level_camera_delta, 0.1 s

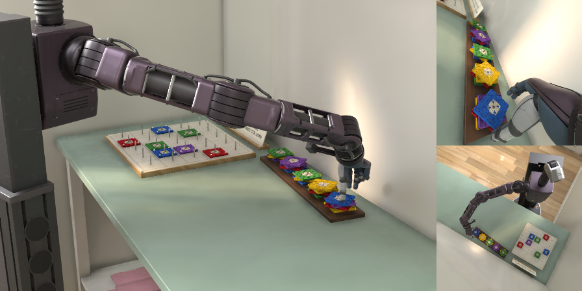R 297 655 1481, 0 100 1, 44 -1 90, 68, tips 13 -1 105, 20 79 106, 5 80 106, -8 34 55, -18 32 50. Base. Camera 717, 0 34 94, 100 1 0

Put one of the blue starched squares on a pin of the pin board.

R501500500500500500501i500500500m500500500r500500500l500500500 B500500500
